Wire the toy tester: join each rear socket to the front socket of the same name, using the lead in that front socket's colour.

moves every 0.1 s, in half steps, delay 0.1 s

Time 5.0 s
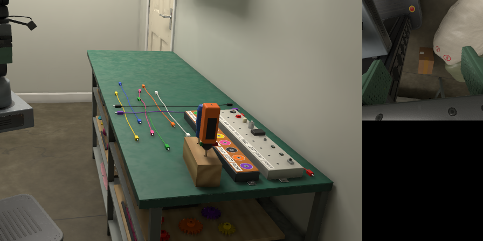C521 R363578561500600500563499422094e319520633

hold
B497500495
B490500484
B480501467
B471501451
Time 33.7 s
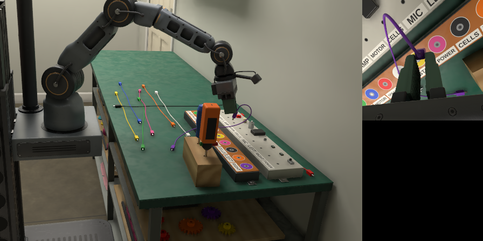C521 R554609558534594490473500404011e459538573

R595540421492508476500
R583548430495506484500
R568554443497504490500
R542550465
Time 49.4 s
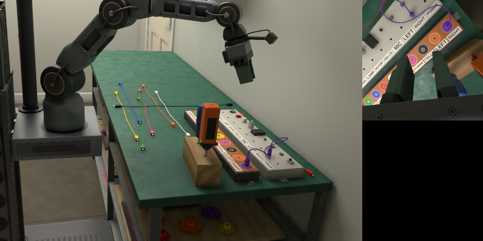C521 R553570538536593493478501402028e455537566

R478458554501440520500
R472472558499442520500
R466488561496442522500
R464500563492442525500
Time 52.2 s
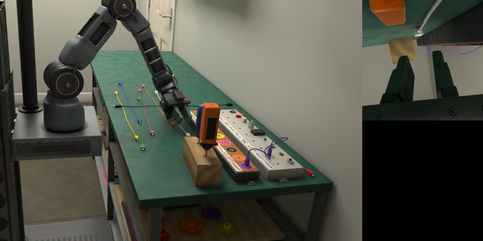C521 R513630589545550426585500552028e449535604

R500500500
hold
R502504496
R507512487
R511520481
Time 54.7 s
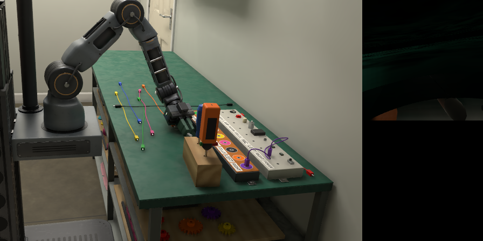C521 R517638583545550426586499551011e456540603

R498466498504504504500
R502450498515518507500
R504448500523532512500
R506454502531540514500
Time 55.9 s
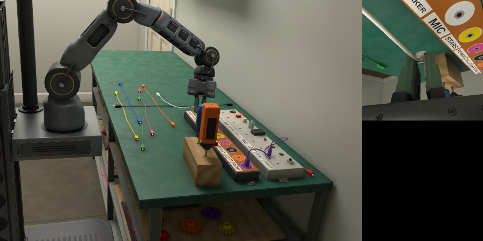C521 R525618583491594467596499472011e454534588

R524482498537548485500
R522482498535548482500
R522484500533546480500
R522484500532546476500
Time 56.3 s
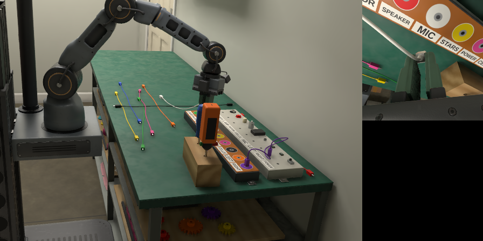C521 R530614583498600497580500440011e452533582

R520486501530546474500
R520488501526546470500
R522496500524546468500
R516512501520546467500
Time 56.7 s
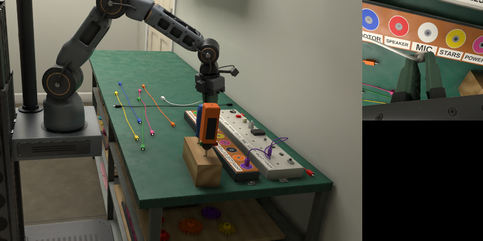C521 R534611583518597513558500418011e448530580

R506530502518542467500
R500544502512534471500
R500550500509526479500
R500546500503516488500
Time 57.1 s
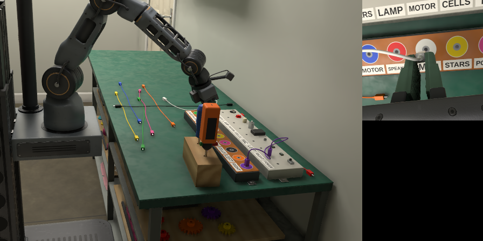C521 R536620583545588515530501405011e444528579

R500536498
R498520500500500500500
hold
R500500500
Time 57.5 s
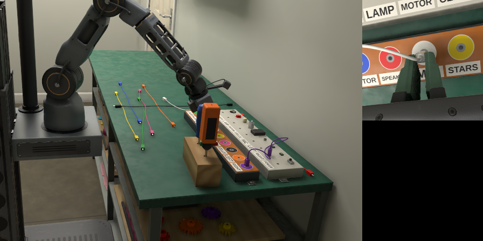C521 R536625583547587514527500404011e446529579

hold
hold
R500502500502500500500
R502506500
R502510498
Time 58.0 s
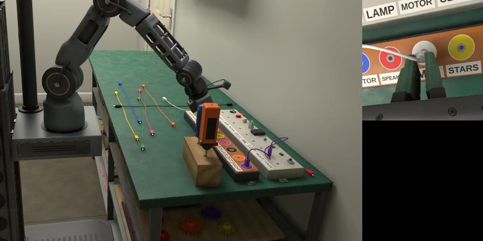C521 R536626583547587515527501404011e446529579

R500510500
R500510500
R500510500
R500512500
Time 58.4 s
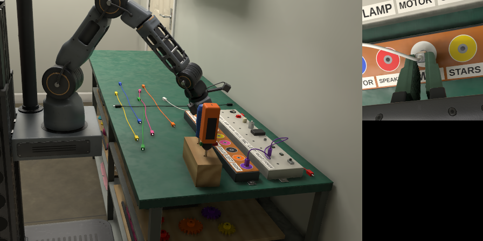C521 R536628583547587515527501404011e447530579

R500518500
R500526500
R500530500
R498530500
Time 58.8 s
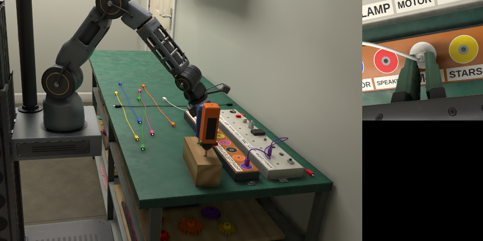C521 R536630583549586515527501404011e449531579

R498520500
R498508500
R498498500
R498496500
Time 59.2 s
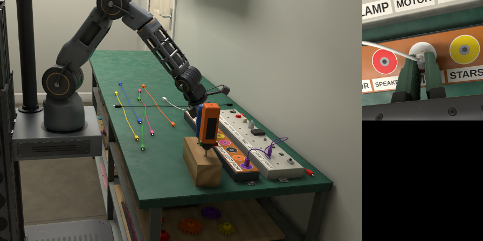C521 R536630583548586515527501404011e449531579

hold
hold
R498496500500500500517
hold
hold
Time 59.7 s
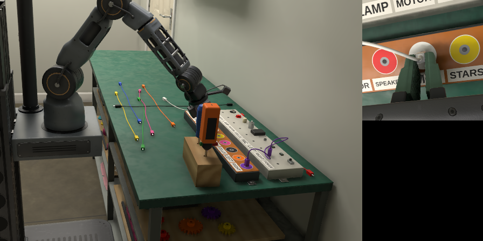C521 R536630583548587514527501404011e449531579

hold
hold
hold
R496490498
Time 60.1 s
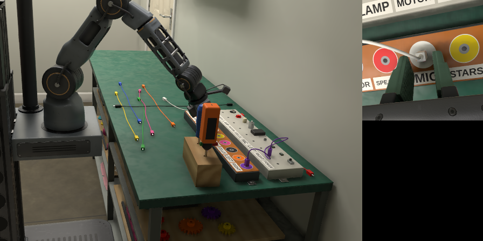C521 R536629583548587514527501404028e448530579

R488470497
R476448496500502502500
R466428498498506506500
R461430515497512512500
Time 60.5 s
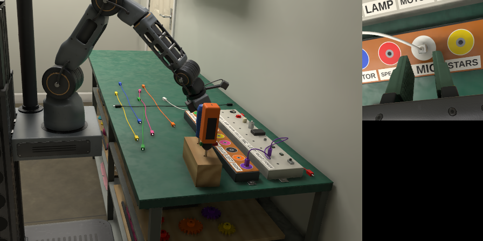C521 R533623582547587514527501404028e443527579

R463450541495518520500
R468474562496524528500
R471490570496532534500
R473498572497538540500
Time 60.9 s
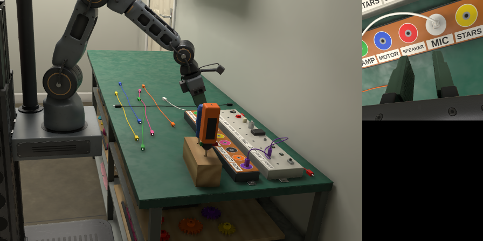C521 R524612592533594505511502401028e434523584

R475500574499542544500
R475502576503544546500
R473502576509544545500
R473502576513542545500
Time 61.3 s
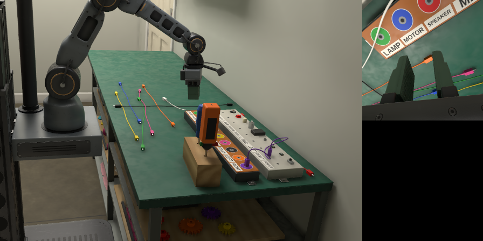C521 R519612608501600500479501402028e444528591

R473502576517542545500
R473504576521544545500
R473504574523544542500
R473504574527544538500
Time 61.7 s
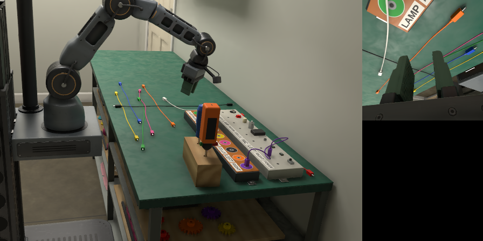C521 R512612624471594518448500414028e452534594

R473504574531544536500
R473504572534544534500
R473504574538544531500
R469504578538544527500
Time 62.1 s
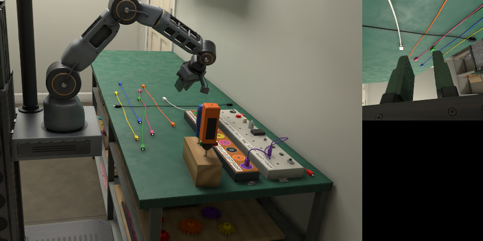C521 R506613641458577549424500435028e454536595

R466506587538542523500
R466514589533536518500
R468528586525526510500
R475536570514516505500
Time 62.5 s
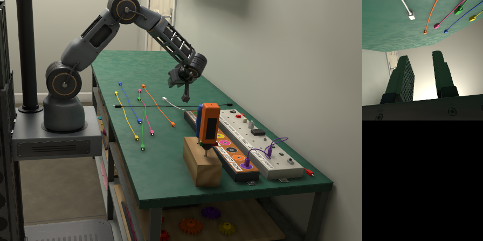C521 R499615659464554576409500458028e454537599

R483534545
R493524521
R498512506
hold
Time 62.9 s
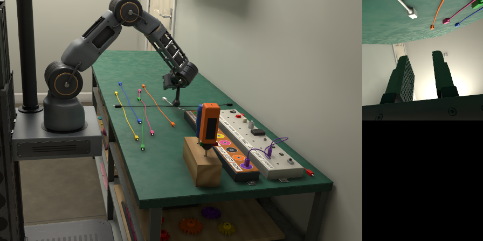C521 R496621668467550580407500462028e455539603

hold
R501508510500496500500
R503518520500492500500
R504528528500482500500
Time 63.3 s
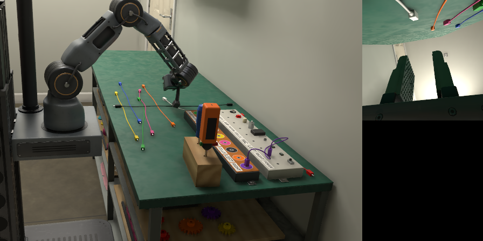C521 R496623669466550579408500460028e456541605

R504532530500476500500
R504532526500482500500
R501524518
R499512508
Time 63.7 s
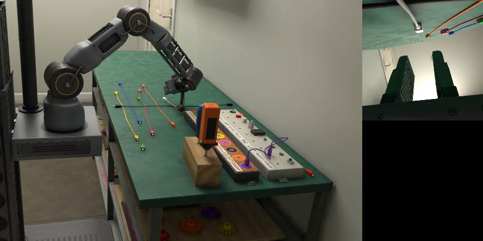C521 R497629675455550574414500448028e462549610

hold
hold
R500500500
R500502502
R494508506502502500500
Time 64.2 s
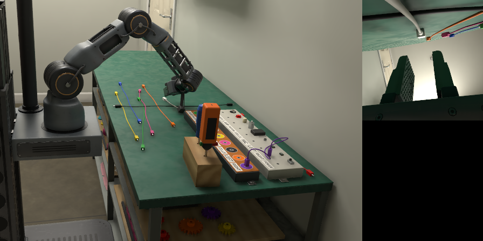C521 R496630676456550574414500449028e462549610

R489516513502506500500
R485522517500506502500
R485522521500504502500
R487522519500502500500
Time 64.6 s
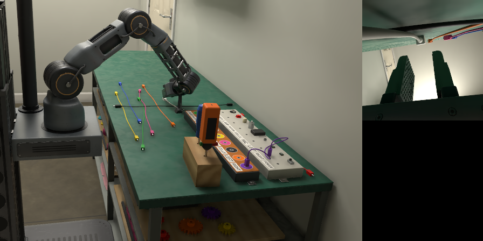C521 R494634679458550576413500452028e462550612

R491520515
R495516508
R498512504
R502506500
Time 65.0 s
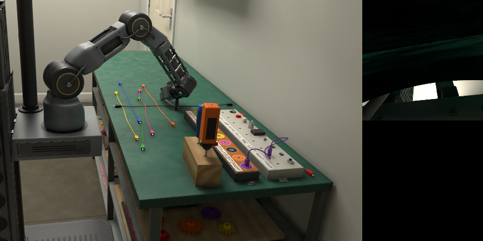C521 R492638682458550576412500452028e462552614

hold
hold
R500504500500500500473
hold
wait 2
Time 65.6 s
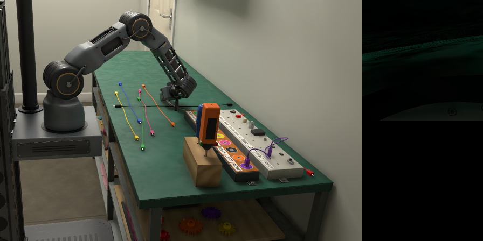C521 R492638682458549577412501452026e462552614

hold
hold
hold
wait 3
R504484494
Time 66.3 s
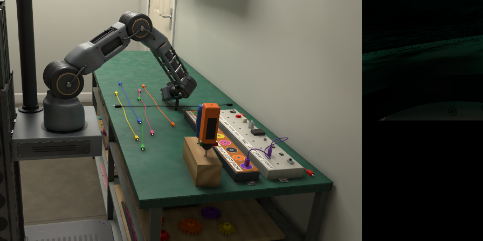C521 R493638682458549577412501452011e462552614

R509460485498500500500
R527436460496496498500
R545428433492492495500
R558434412483486489500
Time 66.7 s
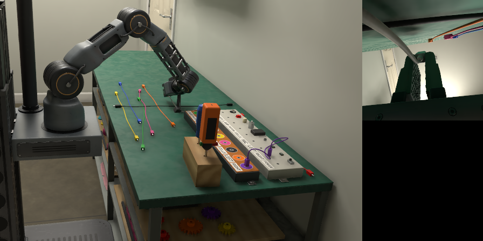C521 R496628676458552574413500450011e460546608

R565444401477478486500
R569456397470470478500
R571462395466466472500
R571466395464462466500
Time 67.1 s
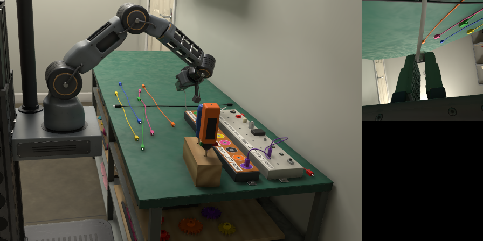C521 R511617654455570555423501436011e462544601

R573472395463460464500
R573476393467460460500
R571478393471460458500
R573478391473460456500
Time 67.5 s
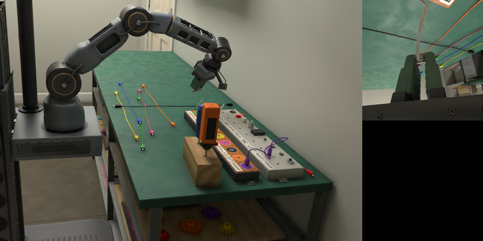C521 R526611631466591523445501417011e463545597

R571482391477462454500
R571484391481462451500
R571486391485460451500
R572492389486458449500
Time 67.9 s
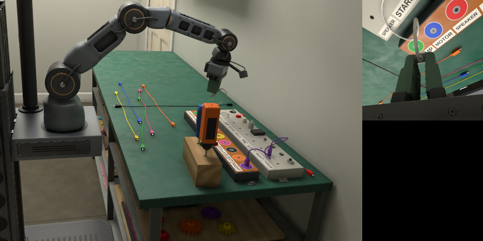C521 R539607610492600504467501406011e461542592

R570496387490460449500
R570500389495464452500
R571506391499466456500
R571522391499472464500
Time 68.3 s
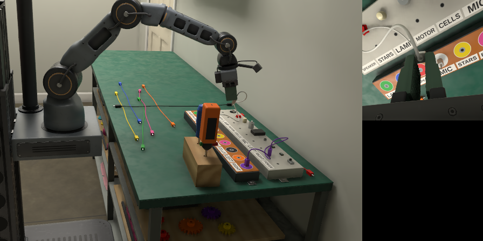C521 R556606583531595501499501400011e459538581

R563540399500480472500
R549566426501486480500
R529582456501492488500
R513572481
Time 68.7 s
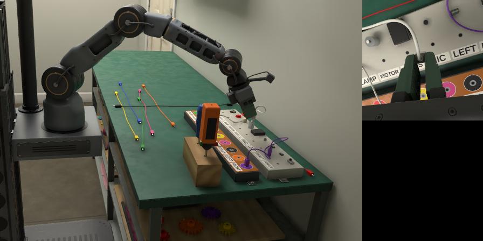C521 R568616565547588507513501401011e466546573

R504550494
R498524500
hold
R500500500
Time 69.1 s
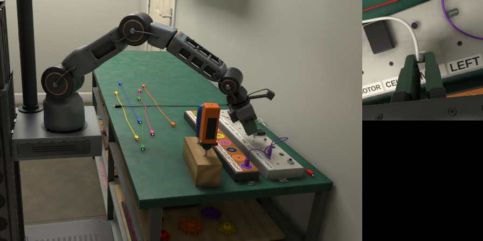C521 R569625563549587507514500401011e467548572

hold
hold
R500504500502500498500
R500508498
R500510498
